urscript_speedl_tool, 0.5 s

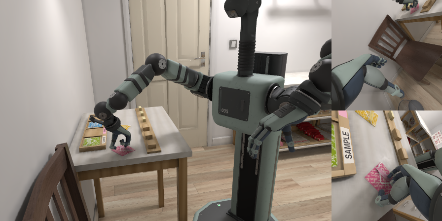R -207 462 907, -12 98 -12, 69 17 71, 25, tips 13 13 91, 13 65 91, 5 36 63, -9 34 55. L 245 274 512, 0 100 1, 100 0 4, 81, tips 13 10 103, 18 -89 104, 3 -89 105, -11 -90 102. Base. Camera 476, -1 31 95, 100 3 0

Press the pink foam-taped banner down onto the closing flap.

speedl(in_tool([0.000, 0.002, 0.019, 0.00, 0.00, 0.00]), a=5) # right
rq_move(173) # right
set_thumb([0.000, 0.000, 0.000]) # right
set_index([0.000, 0.000, 0.000]) # right
set_middle([0.000, 0.000, 0.000]) # right
set_ring([0.000, 0.000, 0.000]) # right
speedl(in_tool([0.000, 0.001, 0.000, 0.00, 0.00, 0.00]), a=5) # left
rq_move(0) # left
set_thumb([0.000, 0.000, 0.000]) # left
set_index([0.000, 0.000, 0.000]) # left
set_middle([0.000, 0.000, 0.000]) # left
set_ring([0.000, 0.000, 0.000]) # left
set_base([0.000, 0.000, 0.000])
